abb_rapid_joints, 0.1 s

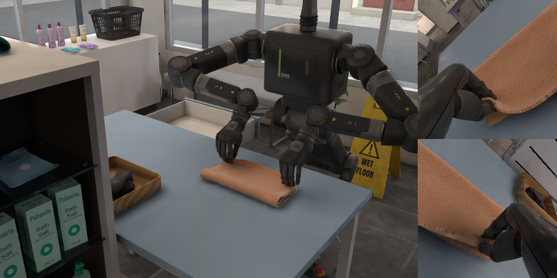R joints 79 31 -104 126 26 -89 102, 398 -60 836, 8 0 -100, 100 2 8, 1, tips 14 34 125, 19 50 125, 4 50 127, -12 47 122, -28 49 110. L joints 46 53 -67 131 20 -78 69, 407 168 836, 8 -1 -100, -99 9 -9, 0, tips 15 -35 126, 22 -50 125, 3 -50 126, -12 -47 122, -27 -49 109. Torso joints 278. Base. Camera 1556 760 1557, -71 -57 -41, -62 78 0
T_ROB_R: MoveAbsJ [78.7,30.5,-104.1,126.2,26.0,-88.5,102.2], vmax, fine, tool0;
T_ROB_R: g_MoveTo 0.9;
T_ROB_R: Set_thumb [14.3,34.0,125.4];
T_ROB_R: Set_index [18.6,49.9,125.3];
T_ROB_R: Set_middle [4.2,50.0,126.5];
T_ROB_R: Set_ring [-12.4,47.0,121.7];
T_ROB_R: Set_little [-28.0,48.9,109.7];
T_ROB_L: MoveAbsJ [46.1,53.4,-67.5,131.5,20.5,-77.8,69.0], vmax, fine, tool0;
T_ROB_L: g_MoveTo 0.0;
T_ROB_L: Set_thumb [15.2,-35.1,125.8];
T_ROB_L: Set_index [22.0,-49.9,125.5];
T_ROB_L: Set_middle [3.5,-49.7,126.3];
T_ROB_L: Set_ring [-12.1,-47.4,121.7];
T_ROB_L: Set_little [-27.2,-48.8,109.3];
Set_torso [278.1];
Set_base [0.0,0.0,0.0];

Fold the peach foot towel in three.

T_ROB_R: MoveAbsJ [79.7,30.7,-102.9,126.1,27.8,-88.6,101.2], vmax, fine, tool0;
T_ROB_R: g_MoveTo 0.0;
T_ROB_R: Set_thumb [17.3,56.4,117.6];
T_ROB_R: Set_index [19.3,37.2,120.6];
T_ROB_R: Set_middle [4.5,42.9,123.0];
T_ROB_R: Set_ring [-12.4,46.5,121.7];
T_ROB_R: Set_little [-27.9,49.7,109.6];
T_ROB_L: MoveAbsJ [47.4,53.1,-66.6,131.2,22.4,-78.5,68.1], vmax, fine, tool0;
T_ROB_L: Set_thumb [17.1,-59.1,116.9];
T_ROB_L: Set_index [19.7,-37.0,120.5];
T_ROB_L: Set_middle [4.7,-43.3,123.3];
T_ROB_L: Set_ring [-12.1,-47.3,121.7];
T_ROB_L: Set_little [-27.1,-48.7,109.3];
Set_base [-0.2,0.1,0.0];
